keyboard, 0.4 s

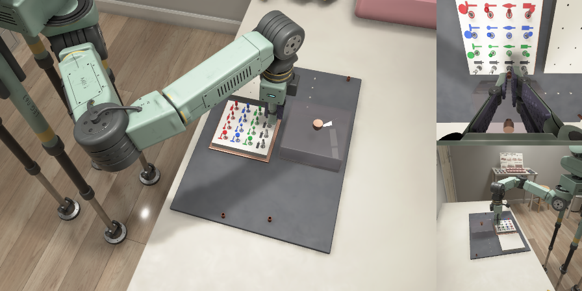R 82 771 589, 0 100 1, 31 -1 95, 7. Base. Camera 1628, -5 83 55, 100 6 0

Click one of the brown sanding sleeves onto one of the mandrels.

> f14 x7
